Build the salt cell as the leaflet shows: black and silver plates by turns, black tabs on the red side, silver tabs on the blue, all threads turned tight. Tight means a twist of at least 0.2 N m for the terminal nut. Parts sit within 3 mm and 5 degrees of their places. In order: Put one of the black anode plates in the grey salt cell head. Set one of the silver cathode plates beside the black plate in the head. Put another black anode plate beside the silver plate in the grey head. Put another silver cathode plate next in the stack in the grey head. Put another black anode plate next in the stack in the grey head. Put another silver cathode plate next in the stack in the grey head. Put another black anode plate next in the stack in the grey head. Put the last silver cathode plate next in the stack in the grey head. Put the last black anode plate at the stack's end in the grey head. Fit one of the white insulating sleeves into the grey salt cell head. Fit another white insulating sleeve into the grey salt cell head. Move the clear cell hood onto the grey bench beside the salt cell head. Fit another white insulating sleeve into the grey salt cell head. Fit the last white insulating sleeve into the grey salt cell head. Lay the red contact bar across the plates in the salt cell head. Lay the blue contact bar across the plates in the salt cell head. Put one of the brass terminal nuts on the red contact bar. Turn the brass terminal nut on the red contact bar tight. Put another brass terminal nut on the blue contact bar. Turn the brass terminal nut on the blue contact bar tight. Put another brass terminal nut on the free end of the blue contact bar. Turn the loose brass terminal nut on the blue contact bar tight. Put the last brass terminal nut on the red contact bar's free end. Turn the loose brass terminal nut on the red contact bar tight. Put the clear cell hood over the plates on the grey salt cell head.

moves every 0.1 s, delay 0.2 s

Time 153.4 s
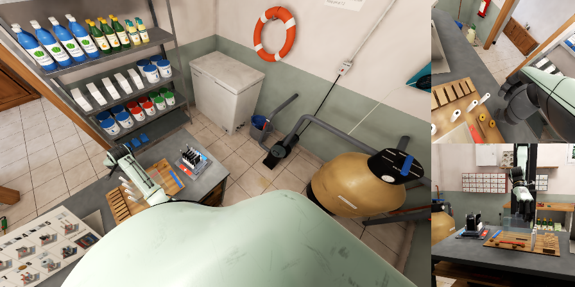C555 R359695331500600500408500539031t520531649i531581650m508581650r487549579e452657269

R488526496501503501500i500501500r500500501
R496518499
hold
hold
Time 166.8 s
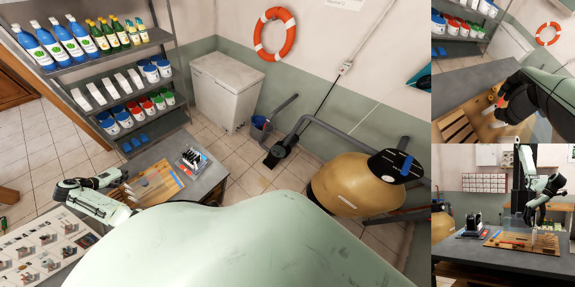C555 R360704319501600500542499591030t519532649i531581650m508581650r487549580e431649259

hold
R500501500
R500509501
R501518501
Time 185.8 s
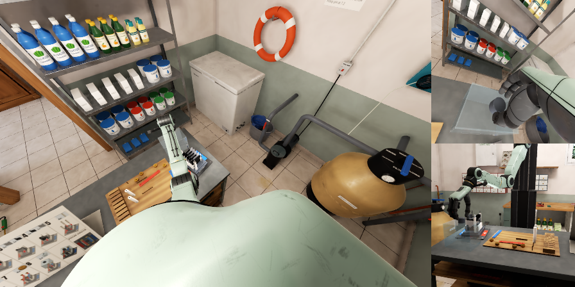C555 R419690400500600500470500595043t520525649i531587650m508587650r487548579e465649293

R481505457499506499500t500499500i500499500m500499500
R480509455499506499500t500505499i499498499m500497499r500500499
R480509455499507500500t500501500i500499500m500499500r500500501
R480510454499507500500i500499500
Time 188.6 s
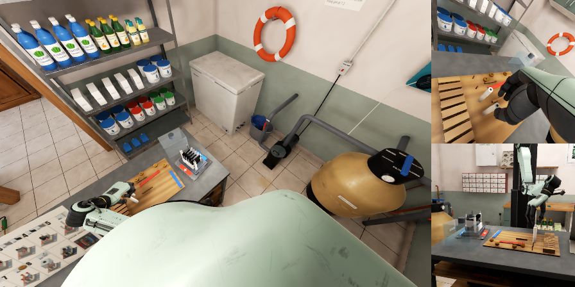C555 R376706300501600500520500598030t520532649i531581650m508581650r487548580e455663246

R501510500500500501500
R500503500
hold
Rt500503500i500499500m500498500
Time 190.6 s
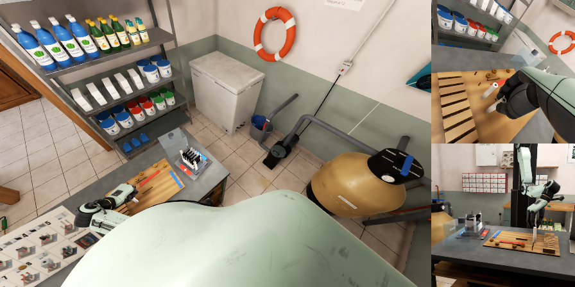C555 R376713300500600500520500598006t520545649i530571650m508570650r487548576e456664246

R500498500r500501497
R500486500
R500474500
R502469502500502500500r500501498
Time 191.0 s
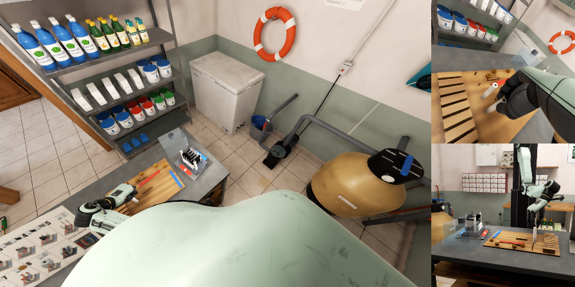C555 R376711300500600500520500598006t520545649i530571650m508569650r487549572e456664246

R506470504500504500500t500506498i500497499
R515474510500505499500t500507498i500496499m500495498r500501498
R525478516499506499500r500501498
R534483522499507500500r500501498
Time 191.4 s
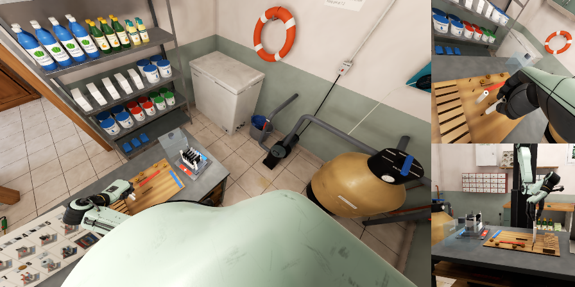C555 R379698303500600500525500597006t519545649i531571650m508569650r487550570e455663247

R540487526500507500500t501508498i499497499
R543489528501508499500r500501499
R544489528501508499500
R543489528500508499500
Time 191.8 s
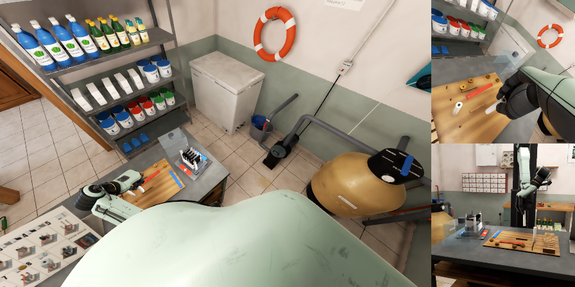C555 R396691313499600500536500593006t519545649i531570650m509569650r487551568e462665249

R543489528500508499500
R543488528501508499500
R544488528501508499500
R544489528500508499500
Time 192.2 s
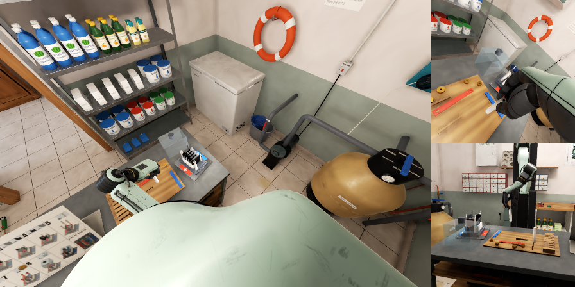C555 R416686326499600500547500588006t520545649i531570650m509569650r487552568e468666252

R543489528500508499500
R543488529501508499500
R544488529501508499500
R544488529501508499500
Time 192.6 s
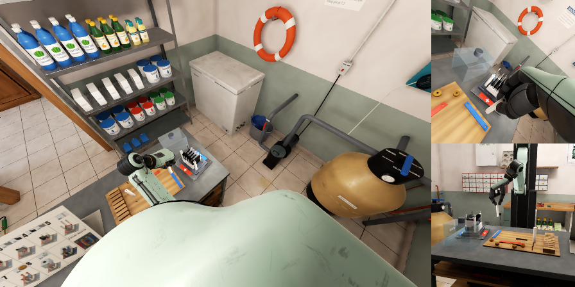C555 R435681338500600499557501582006t520545649i531570650m509569650r487552568e471666256

R543488529501508499500
R542488529501508499500
R542489528500508499500
R540489526500507499500
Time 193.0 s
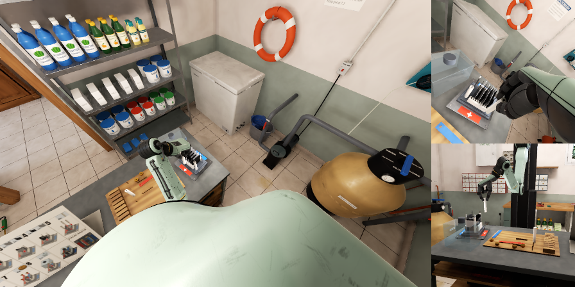C555 R454676351500600500567501575006t520545649i531570650m509569650r487552568e473665263

R536491523501506499500
R529497520501506499500
R521503514501504500500
R510503508501502500500
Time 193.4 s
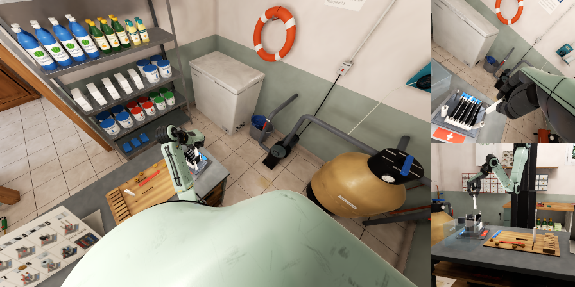C555 R470672361500600499574501568006t520545649i531570650m509569650r487552568e476663271

R503501502
hold
hold
R500504500
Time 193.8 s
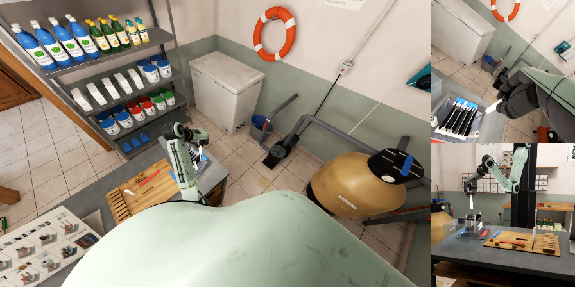C555 R473673363500600500575500566006t520545649i531570650m509569650r487552568e477663272

R500508500
R500509499
R500508499
R500507500
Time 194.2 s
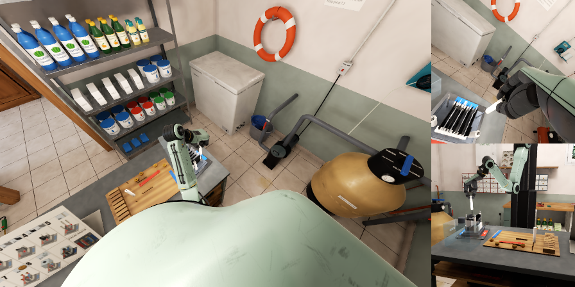C555 R473676363500600500575500566006t520545649i531570650m509569650r487552568e477663270

R500507500
hold
hold
hold
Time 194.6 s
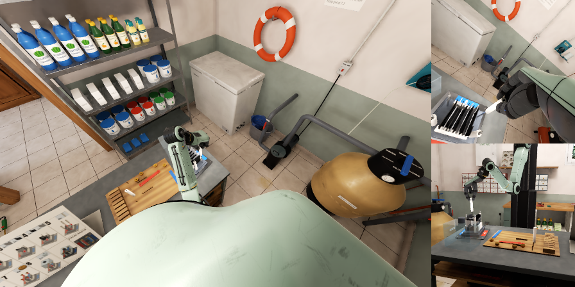C555 R473679363500600500575500566006t520545649i531570650m509569650r487552568e478664269

R499510499500502500500
R498521499500505500500
R497526499500507500500
R497529499500508500500
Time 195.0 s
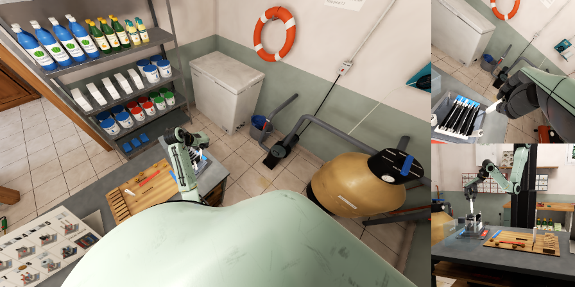C555 R473683363500600500577500563006t520545649i531570650m509569650r487552568e478664268

R498531499500508500500
R499530499500507500500
R500526499501504500500
R500523499500502500500
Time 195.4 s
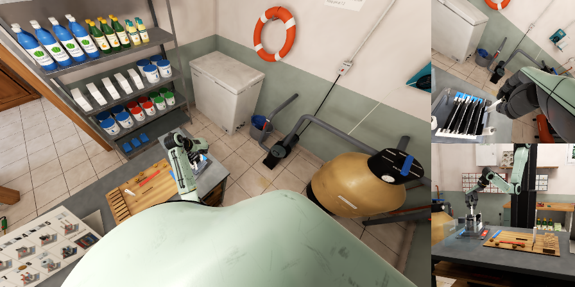C555 R472697362500600500584500554006t520545649i531570650m509569650r487552568e478665266

R500519500500501500500
R500514500t501505499m499497499
R500508500t500502500i500499500m500499500
Rt500499500i500501500m500501500
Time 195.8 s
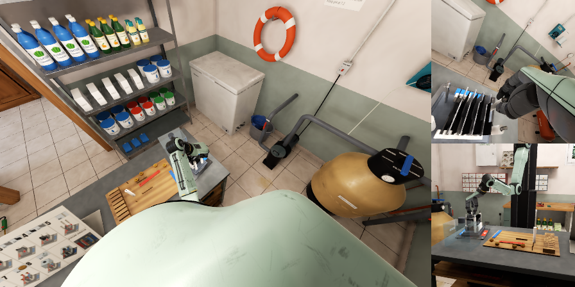C555 R472705362500600500585500552006t520545649i531570650m509569650r487552568e478665264

hold
Ri500501500m500501500
Rt500499500i500501500m500501500
Rt500497500i500503500m500503500
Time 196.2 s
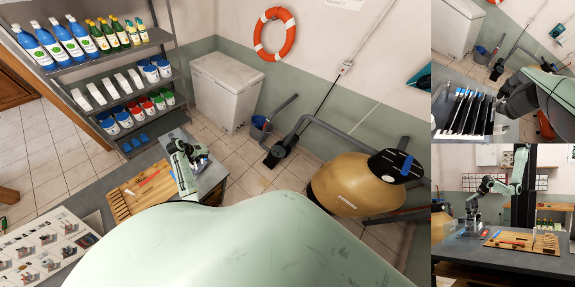C555 R472706362500600500585500552009t520543649i531571650m509570650r487552568e478665264

Rt500493500i500507500m500506500r500498503
Rt500495500i500505500r500499506
Ri500502500m500502500r500499506
Ri500498500r500499507
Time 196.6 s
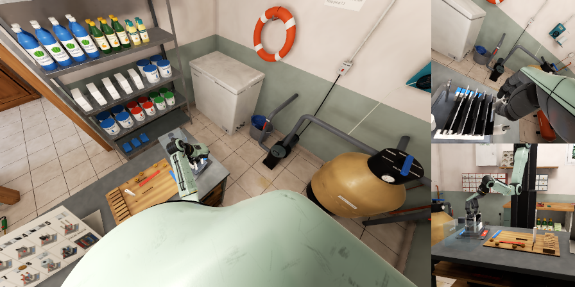C555 R472706362500600500585500552019t519538649i531577650m509575650r487550571e478665264

Rr500498505
Rr500498505
hold
hold
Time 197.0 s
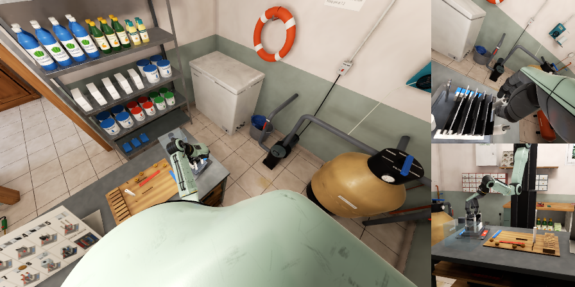C555 R472706362500600500585500552019t519537649i531575650m508575650r487549578e478665264

R499484500
R499467500t500499500i500501500m500501500
R498458499500499500500t500495500i500504500m500504500
R494458497500497500500t500494500i500505500m500505500
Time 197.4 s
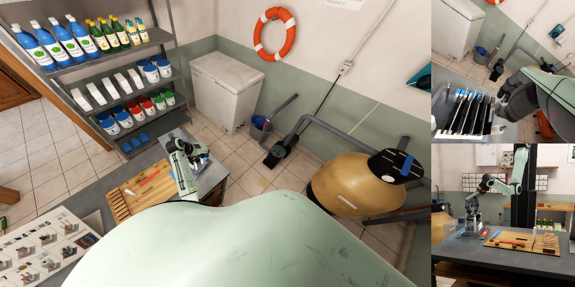C555 R472699362500600500585500552019t519537649i531575650m508575650r487548580e478665265

R480467490499496500500
R466480483499495500500
R457494479500495500500
R455505477500495500500
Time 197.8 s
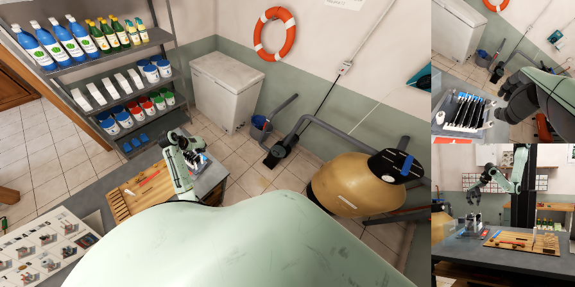C555 R464684358500600500582500557030t519532649i531580650m509580650r487548580e474664266

R455510477499495500500
R455511477499495500500
R455511477499494500500
R455511477499494501500
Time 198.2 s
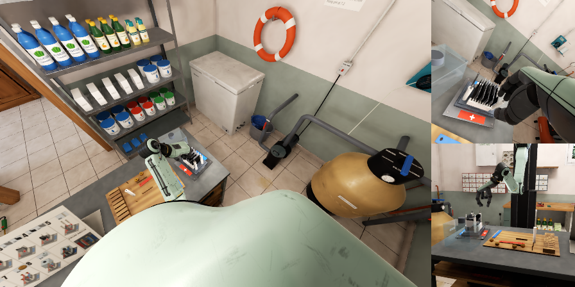C555 R444687348501600501577499563030t519531649i531580650m509580650r487548580e470664262

R454510477499495501500
R455510477499495501500
R455510478500495501500
R455510478500495501500
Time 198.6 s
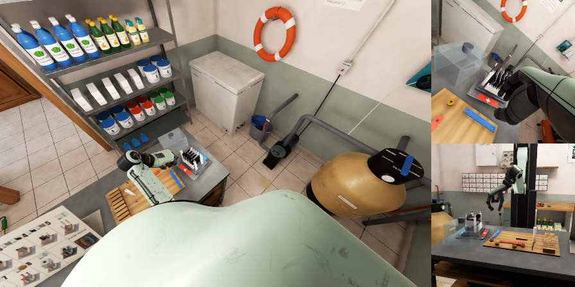C555 R424692338501600500572499569030t519531649i531580650m509580650r487548580e464664259

R454510477499494501500
R455510477499494501500
R455510478499495501500
R456510478499495501500
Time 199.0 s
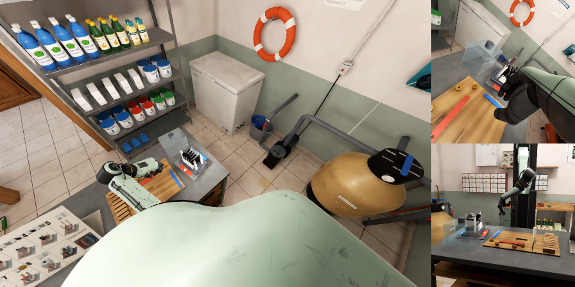C555 R403697328501600500566499575030t519531649i531580650m509580650r487548580e456662257

R456509478500495501500
R457509478500495501500
R459509479499495501500
R463508481499495501500
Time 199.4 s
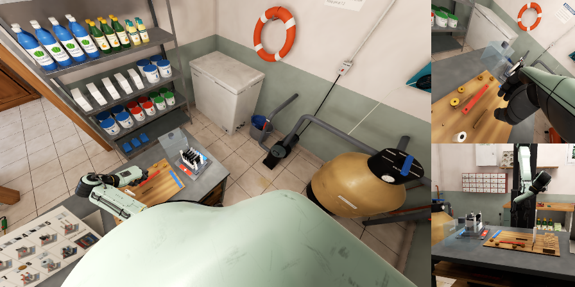C555 R384701318501600501560499580030t519531649i531580650m509580650r487548580e446658256

R467506484500496501500
R473505487500497501500
R485503493
R496501497
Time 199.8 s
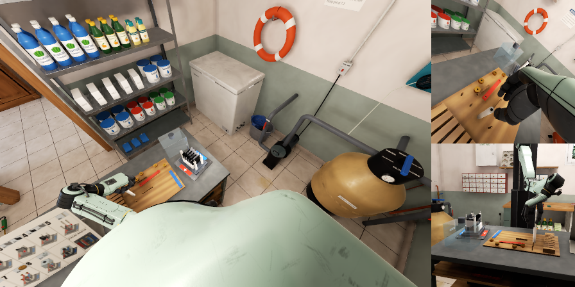C555 R369704310500600500555500583030t519531649i531580650m509580650r487548580e437653254

hold
hold
R500500501
hold
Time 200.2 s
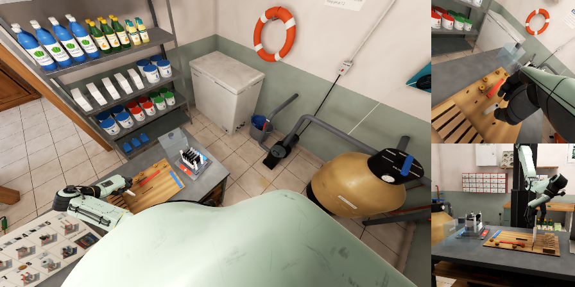C555 R368704309500600500555500583030t519531649i531580650m509580650r487548580e436653254

R500505501
R501514501
R501519501
R500519500
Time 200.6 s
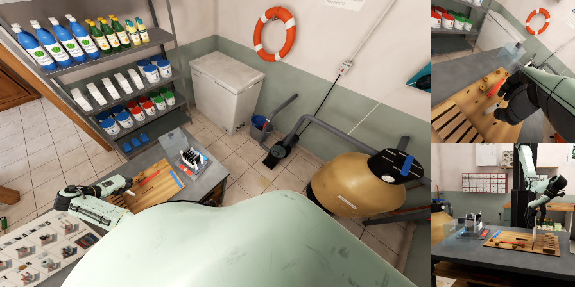C555 R368706310500600500555500583030t519531649i531580650m509580650r487548580e436653254

R500514500
R500506500
hold
hold
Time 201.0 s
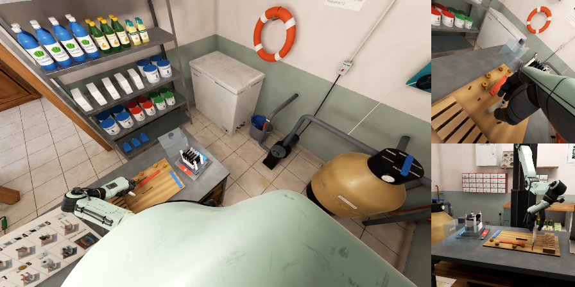C555 R368714310500600500555500583030t519531649i531580650m509580650r487548580e436653254

Rt500506500i500496500m500496500
Rt500508500i500495500m500494500
Ri500495500
Rt500506500i500495500m500494500
Rt500506500i500495500m500494500
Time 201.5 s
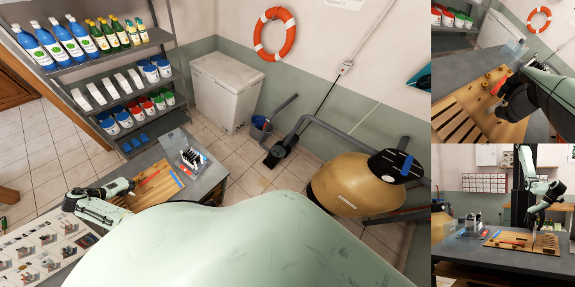C555 R368713310500600500555500583020t519537649i531576650m509576650r487548580e436653254

Rt500506500i500495500m500494500
Rt500506500i500494500m500494500
Rt500501500i500494500m500499500
Ri500494500
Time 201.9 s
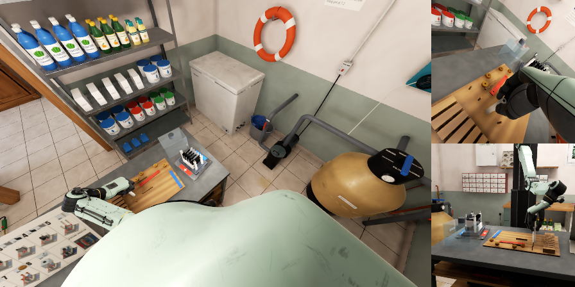C555 R368713310500600500555500583008t520543649i531571650m509570651r487548580e436653254

Rt500507498i499499499m499496498
Rt501512497i499499499m499494498r500500497
Rt501510497m500495498r500500496
hold
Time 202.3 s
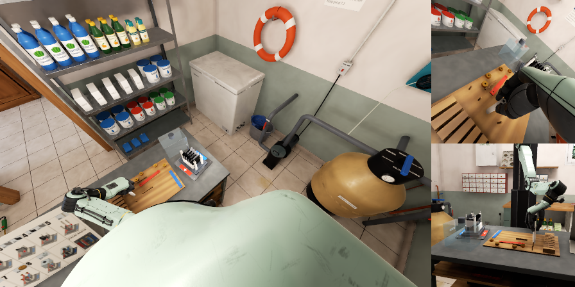C555 R368713310500600500555500583006t519544650i531568650m508569650r487548579e436653254

Rt500507498i499497499r500500496
hold
Rr500500497
Rt500508498r500501497
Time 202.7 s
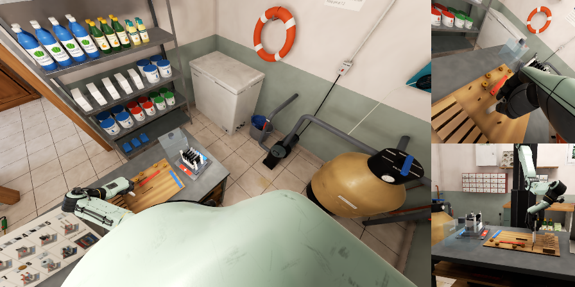C555 R368713310500600500555500583006t520544649i531569650m509569650r487548574e436653254

R500493500
R500480500r500501498
R502472501500499500500t500509497i499496498r500501498
R505471504
